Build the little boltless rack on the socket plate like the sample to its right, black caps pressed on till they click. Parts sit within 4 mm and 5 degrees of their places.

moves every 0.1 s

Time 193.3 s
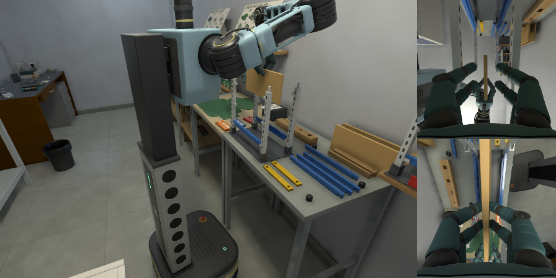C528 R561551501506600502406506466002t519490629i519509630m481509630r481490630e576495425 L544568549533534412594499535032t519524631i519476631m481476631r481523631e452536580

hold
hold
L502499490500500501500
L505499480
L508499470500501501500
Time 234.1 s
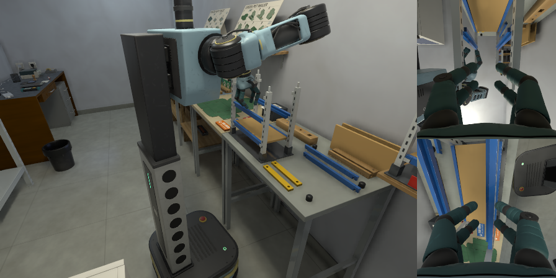C528 R546584495521597508409522465028t519478631i519522632m481522631r481478631e577504433 L543568549533534412594500534030t518523631i519477631m481477631r481523631e451540580

Re499503497 L499507499e501508500
Re499506496 L499512499e501514500
Re499510495 L500517498e501518500
Re499511494 L500519498e502520500
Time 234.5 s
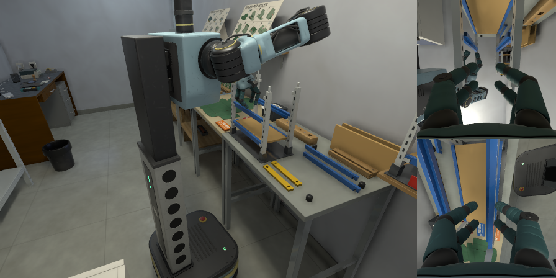C528 R546584495521597508409522465028t519478631i519522632m481522631r481478631e577505432 L543571549533534412594500535030t518523631i519477631m481477631r481523631e451543580

Re499512495 L500519498e502520500
R499500498e499511496 L500516498e501518500
Re499508497 L499511499e501513500
hold
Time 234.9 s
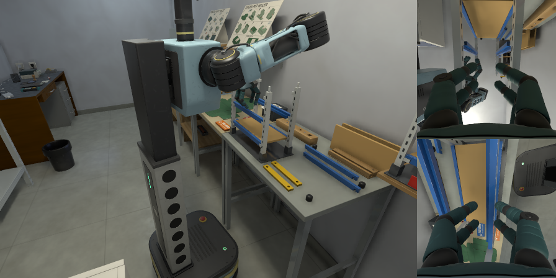C528 R546584495521597508409522465028t519478631i519522632m481522631r481478631e576509430 L543577549533534412594500534030t518523631i519477631m481477631r481523631e451549580

hold
L500500498
hold
hold
hold
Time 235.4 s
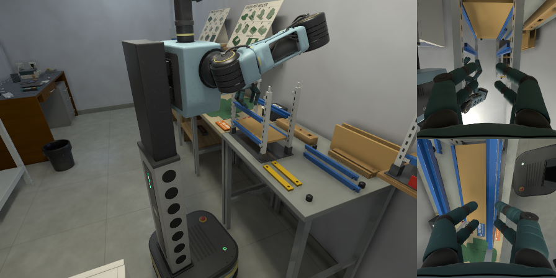C528 R546584495521597508409522465028t519478631i519522632m481522631r481478631e576509430 L543578549532534412594500534030t518523631i519477631m481477631r481523631e451550580

R510498500 L499489498
R522497501 L500479498
R539494503 L500473498
R552492504 L501473497
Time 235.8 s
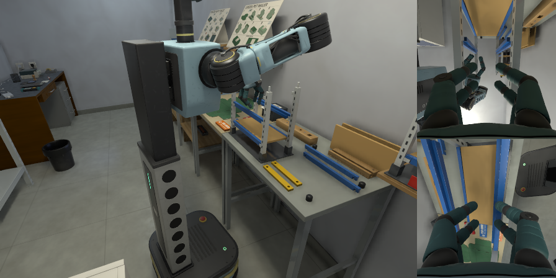C528 R552583495521598507409522465028t519478631i519522632m481522631r481478631e577510427 L543573549533534412594500535030t518523631i519477631m481477631r481523631e451548580

R562490505 L500480497
R567490505501500499500 L500489498
R568489506
R569489506
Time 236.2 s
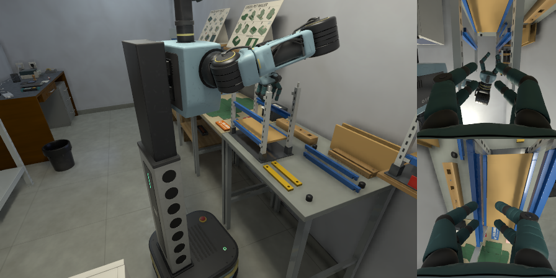C528 R573580498521598508409522465028t519478631i519522632m481522631r481478631e579512420 L543568549533534412594500535030t518523631i519477631m481477631r481523631e451547580

R570489506e502504496
R570490504e501503500
R570492500501501498500
R570496494
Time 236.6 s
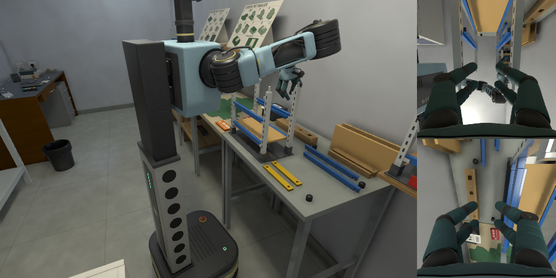C528 R597577499521598508409522465028t519478631i519522632m481522631r481478631e580514419 L543568549533534412594500535030t518523631i519477631m481477631r481523631e451547580

R568500486
R565506477
R560512467
R555516459
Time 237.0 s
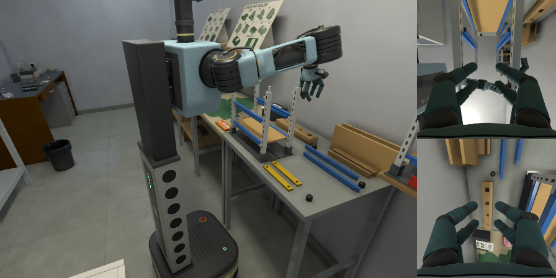C528 R616578495521597508409523466028t519478631i519522632m481522631r481478631e581518417 L543568549533534412594500535030t518523631i519477631m481477631r481523631e450547580

R549520453
R545522450
R543524448
R543524448
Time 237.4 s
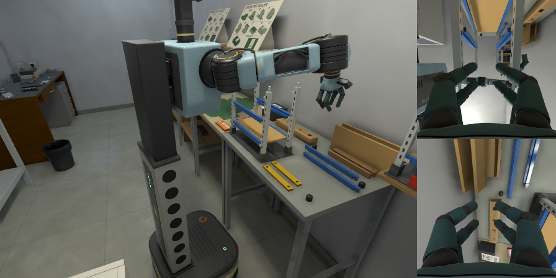C528 R635586477521597508409523466028t519478631i519522632m481522631r481478631e582523408 L543568549533534412594500535030t518523631i519477631m481477631r481523631e450547580

R542524448
R542524448
R540523449500501498500
R538522452
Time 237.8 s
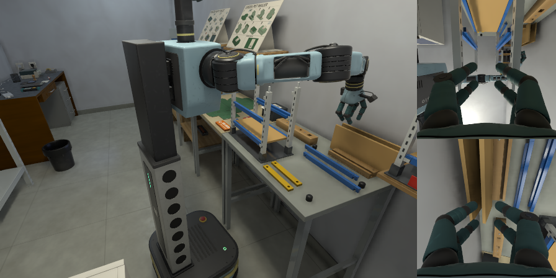C528 R650594460522597509409523466028t519478631i519522632m481522631r481478631e582528403 L544568549533534412594500535030t518523631i519477631m481477631r481523631e450547580

R531518461
R523513471
R513507483
hold
